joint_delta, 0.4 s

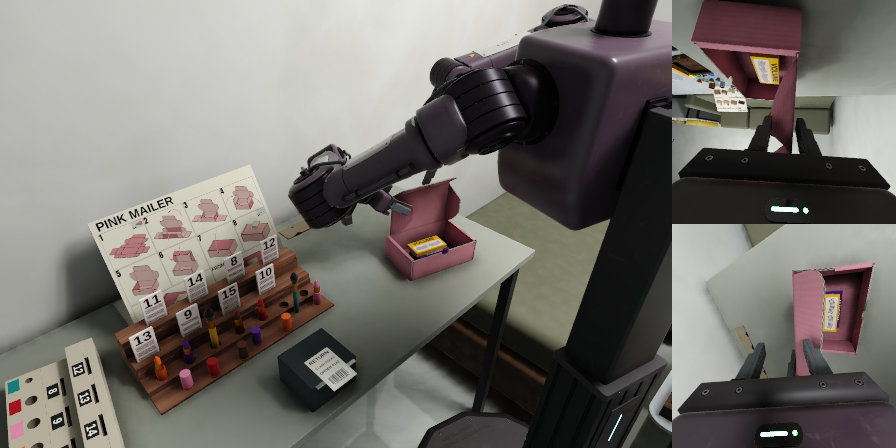R joints 93 11 -107 96 -72 -18 84, 495 9 1022, 34 0 -94, -94 0 -34, 53. L joints 41 42 -60 79 -57 20 19, 483 71 937, -3 -82 -57, 100 -3 -1, 34. Torso joints 861. Base. Camera -424 704 1606, 75 -36 -55, -44 -90 -1

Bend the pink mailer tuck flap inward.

R500499500499500500500500 L479558518527496529491516 B500500500
